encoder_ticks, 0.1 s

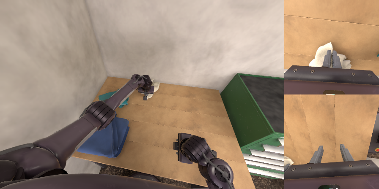R joints -29 12 -12 139 -29 -91 -43, 323 -146 885, 30 0 -95, -95 0 -30, 50. L joints 54 -2 -34 33 -34 -58 59, 704 65 821, 33 0 -94, 1 100 0, 5. Torso joints 767. Base. Head 9 49. Camera 133 12 1476, 65 10 -75, 15 -99 0
1716,2188,1911,3627,1713,1013,1553,50,2658,2029,1658,2420,1660,1388,2722,5,767,0,0,2048,2147,2602

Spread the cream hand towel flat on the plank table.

1716,2187,1912,3627,1713,1012,1552,50,2633,2053,1671,2518,1620,1342,2763,0,767,0,0,2048,2147,2602
